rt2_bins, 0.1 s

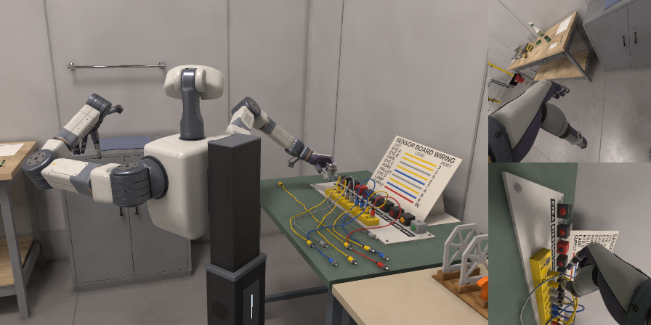R -45 -807 93, -76 25 -60, -32 -95 1, 11, tips 15 28 124, 15 66 125, 6 43 74, -10 40 65, -21 39 59. L 601 -9 279, 0 0 -100, -100 0 0, 96, tips 15 12 123, 21 -106 124, 4 -106 125, -13 -107 122, -28 -104 102. Base. Camera -799 889 710, 57 -77 -29, -80 -59 0

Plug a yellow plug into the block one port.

0 136 128 134 121 115 126 225 128 128 128 128 128 128 128 128 128 128 128 128 128 128 128 128 128 128 128 128 128 0 128 128 128 128 128 128 128 128 128 128 128 128 128 128 128 128 128 128
